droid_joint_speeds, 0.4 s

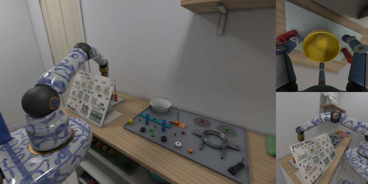R joints -25 59 8 58 -9 61 -48, 610 291 65, 4 0 -100, 15 99 1, 118, tips 0 -67 147, 59 33 147, -58 33 147. Torso joints 579. Base. Camera -90 -528 504, 75 54 -38, 58 -81 0

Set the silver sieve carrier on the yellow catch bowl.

[0.01, -0.19, 0.02, -0.13, 0.02, 0.32, -0.02, 0.16, 0.000, 0.000, 0.000, 0.000, 0.000, 0.000, 0.000, 0.000, 0.000, 0.000, 0.000, 0.000, 0.000]
